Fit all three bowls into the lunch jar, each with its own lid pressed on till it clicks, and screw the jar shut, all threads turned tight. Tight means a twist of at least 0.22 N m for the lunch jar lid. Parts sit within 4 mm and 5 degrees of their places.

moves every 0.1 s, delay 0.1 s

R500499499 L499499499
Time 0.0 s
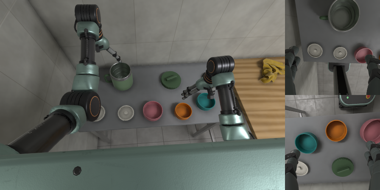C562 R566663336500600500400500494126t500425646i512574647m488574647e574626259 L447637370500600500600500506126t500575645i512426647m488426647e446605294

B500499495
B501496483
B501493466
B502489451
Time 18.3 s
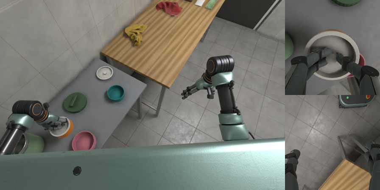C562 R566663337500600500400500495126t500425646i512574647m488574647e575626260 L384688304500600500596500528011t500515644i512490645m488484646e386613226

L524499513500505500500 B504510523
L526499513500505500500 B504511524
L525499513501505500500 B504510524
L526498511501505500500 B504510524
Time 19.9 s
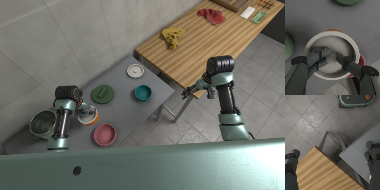C562 R566663336500600500400500495126t500425646i512574647m488574647e575626260 L417688320500600500600500506011t500515644i512490646m488484646e422630240

L502498499
hold
hold
hold
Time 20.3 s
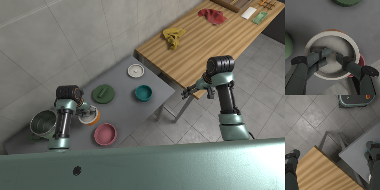C562 R566663336500600500400500495126t500425646i512574647m488574647e574626260 L418688320500600500600500506011t500515644i512490646m488484646e422630240

L496488498
L490476497
L476470495
L463471492
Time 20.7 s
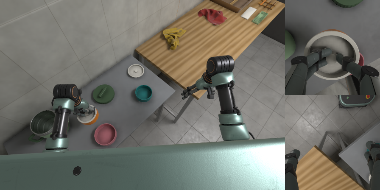C562 R566663336500600500400500495126t500425646i512574647m488574647e574626260 L416684320500600500600500506011t500515644i512490646m488484646e419629240

L453476490
L447482489
L444487489
L445490489
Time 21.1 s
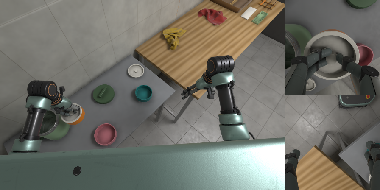C562 R566663336500600500400500495126t500425646i512574647m488574647e575626260 L398674316500600500600500506011t500515644i512490646m488484646e396621237

L444492489
L445493489
L447496489
L453500490
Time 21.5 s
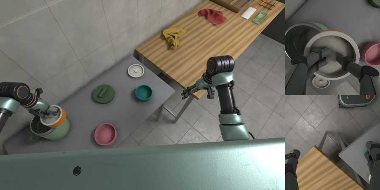C562 R566663336500600500400500495126t500425646i512574647m488574647e575626260 L375671312500600500600500506011t500515644i512490646m488484646e375605233

L464506492
L476508495
L488506497
hold
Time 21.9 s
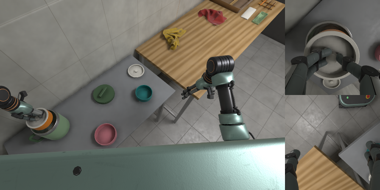C562 R566663337500600500400500495126t500425646i512574647m488574647e575626260 L360673310501600500600499506011t500515644i512490646m488484646e369597233

hold
hold
hold
hold
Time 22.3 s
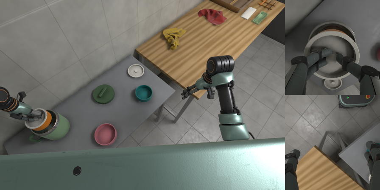C562 R566663337500600500400500495126t500425646i512574647m488574647e575626260 L358674309500600500600500506011t500515644i512490646m488484646e369597233

L502498498
hold
hold
hold
L501505500
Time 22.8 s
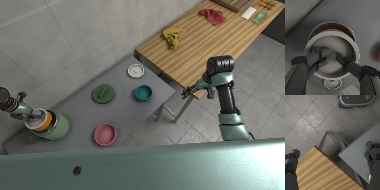C562 R566663337500600500400500495126t500425646i512574647m488574647e575626260 L359674309500600500600500506011t500515644i512490646m488484646e369597232

L501513501
L501520500
L501524500
L501530499
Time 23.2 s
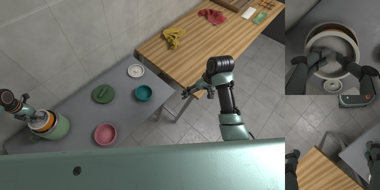C562 R566663336500600500400500495126t500425646i512574647m488574647e575626260 L358680309500600500600500506011t500515644i512490646m488484646e372601234

L501533499501500501500
L501532499
L501531499
L501528499
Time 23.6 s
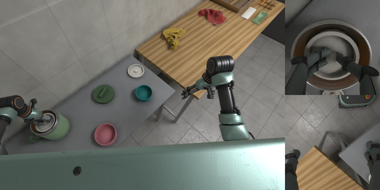C562 R566663337500600500400500495126t500425646i512574647m488574647e575626260 L359694310500600500600500506011t500515644i512490646m488484646e380609237

L501526499
L501523500
L500521499t500471484i500521489m500528486
L500517499
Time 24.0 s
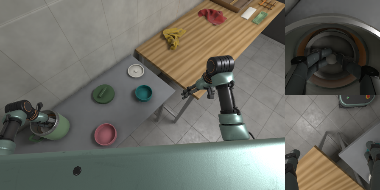C562 R566663336500600500400500495126t500425646i512574647m488574647e575626260 L359705310500600500600500506011t500515644i512490646m488484646e386614242

L501516499
L501512500
L501510499
L500505499
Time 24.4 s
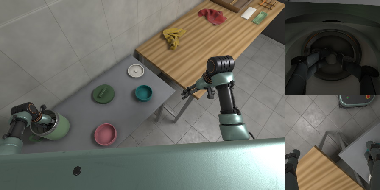C562 R566663336500600500400500495126t500425646i512574647m488574647e575626260 L359712310500600500600500506011t500515644i512490646m488484646e390616246

hold
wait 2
Lt500477489i500516493m500521491
L500500498t500492497i500506498m500508498
L500499498t500501500i500499500m500499500
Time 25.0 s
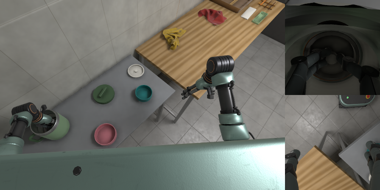C562 R566663337500600500400500495126t500425646i512574647m488574647e574626260 L358713310499600500600501506011t500515644i512490646m488484646e390617247

Lt500502500i500498500m500498500
L501499498t500503500i500497500m500497500
L501497498t500504500i500496500m500496500
L500494498t500506500i500489500m500494500
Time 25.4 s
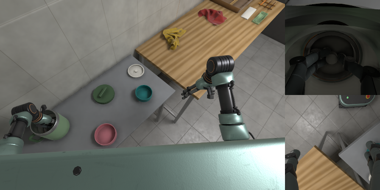C562 R566663336500600500400500495126t500425646i512574647m488574647e575626260 L359712310500600500600500506017t500518645i512488646m488481646e390617246

L501490499t500507500i500489500
L501481499t500507501i500492501m500498501
L501471499t500503501
L500460499t500499501
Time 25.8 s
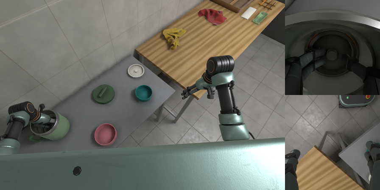C562 R566663336500600500400500495126t500425646i512574647m488574647e575626260 L358707310500600500600500506031t500526645i512478646m488476646e388616244

L500452499m500501500
L500445499t500498500
L501447499
L501453499
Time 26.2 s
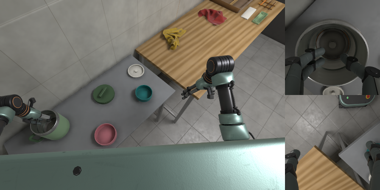C562 R566663336500600500400500495126t500425646i512574647m488574647e575626260 L358687310499600501600501506030t500524646i512477647m488477647e379608236

L501462499
L501478499
L501491499
hold
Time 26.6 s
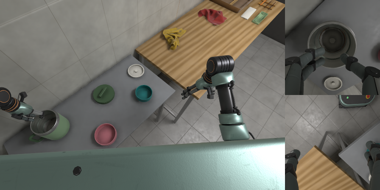C562 R566663337500600500400500495126t500425646i512574647m488574647e575626260 L359674310499600500600501506030t500524646i512477647m488477647e370598232

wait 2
B500500501
B496498510
B490494526
B484489544
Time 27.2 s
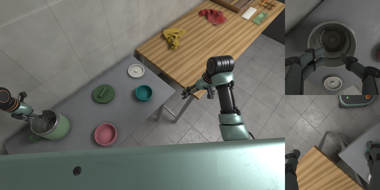C562 R566663336500600500400500495126t500425646i512574647m488574647e575626260 L359674309500600500600500506030t500524646i512477647m488477647e370598232

L502497496 B479485558
B476483565
B476483565
B480486558
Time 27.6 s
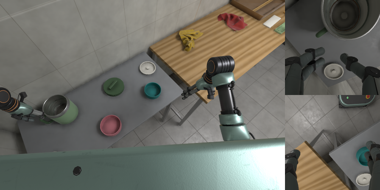C562 R566663336500600500400500495126t500425646i512574647m488574647e576626259 L359674309500600500600500506030t500524646i512477647m488477647e370597232

B485489544
B491494528
hold
hold
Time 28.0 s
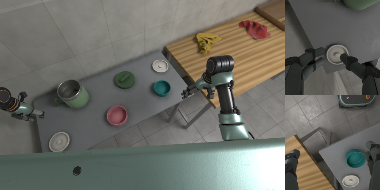C562 R566663337500600500400500495126t500425646i512574647m488574647e574626262 L359674310500600501600500506030t500524646i512477647m488477647e370598234

hold
hold
hold
hold
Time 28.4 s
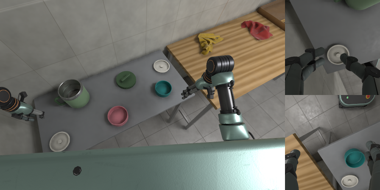C563 R566663336500600500400500495126t500425646i512574647m488574647e575626260 L359675309500600500600500506030t500524646i512477647m488477647e370598232

hold
hold
hold
hold
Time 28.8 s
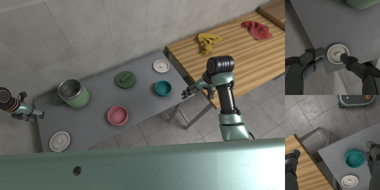C562 R566663337500600500400500495126t500425646i512574647m488574647e575626260 L359674310500600500600500506030t500524646i512477647m488477647e370598233

L504505492t500502500i500498500m500498500
L508513484
L511522476
L512527474
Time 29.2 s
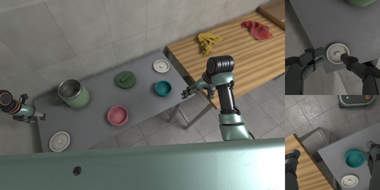C562 R566663336500600500400500495126t500425646i512574647m488574647e575626260 L360677307500600500600500506032t500525646i512476647m488476647e370598230

L513532472
L513536472
L512540475
L510542479
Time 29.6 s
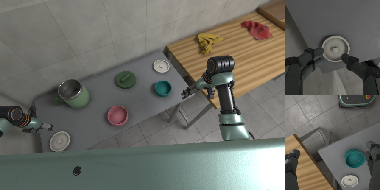C562 R566663337500600500400500495126t500425646i512574647m488574647e575626260 L365691296500600500600500506033t500526646i512475647m488475647e374601223

L508540484
L506537489
L504528494500500500500
L502521497
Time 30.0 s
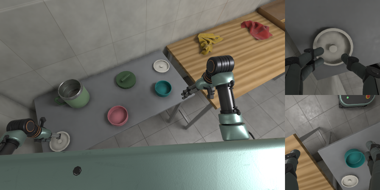C562 R566663337500600500400500495126t500425646i512574647m488574647e575626260 L368708289500600500600500506033t500526646i512475647m488475647e384611221

L500512498
hold
hold
hold
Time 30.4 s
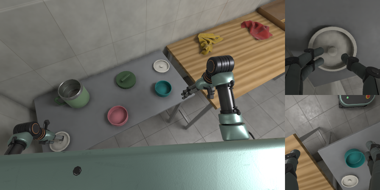C562 R566663337500600500400500495126t500425646i512574647m488574647e575626260 L369714288500600500600500506033t500526646i512475647m488475647e388614223

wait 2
L500499500
hold
L500499500
hold
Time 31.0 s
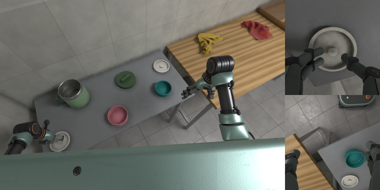C562 R566663337500600500400500495126t500425646i512574647m488574647e575626260 L368714289500600500600500506033t500526646i512475647m488475647e388614223

hold
L502508499
L503517499
L503520499
L500517500
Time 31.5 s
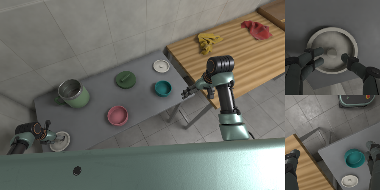C562 R566663337500600500400500495126t500425646i512574647m488574647e575626260 L369717289500600500600500506033t500526646i512475647m488475647e390616225

L500510499
hold
L501501498
hold
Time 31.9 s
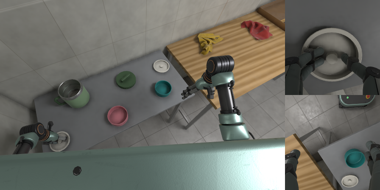C562 R566663337500600500400500495126t500425646i512574647m488574647e574626260 L369722289500600500600500506033t500526646i512475647m488475647e392618228

Lt500496500i500504500m500504500
Lt500495500i500505500m500505500
hold
Lt500495500i500505500m500505500
Lt500495500i500505500m500505500
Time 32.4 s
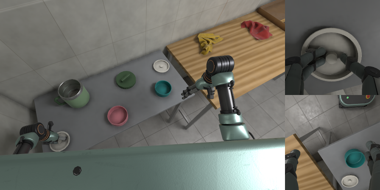C562 R566663337500600500400500495126t500425646i512574647m488574647e574626260 L369722289500600500600500506027t500523646i512479647m488479647e392618228

Lt500495500i500505500m500505500
Lt500494500i500505500m500501500
Lt500494500i500505500
Lt500494500i500505500
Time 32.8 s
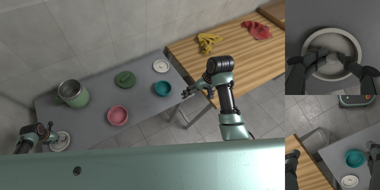C562 R566663337500600500400500495126t500425646i512574647m488574647e574626260 L369722289500600500600500506019t500519646i512484647m488481647e392618228

Lt500494500i500505500
Lt500494497i500504498m500506498
Lt500482491i500514493m500516494
Lt500471483i500523488m500525489
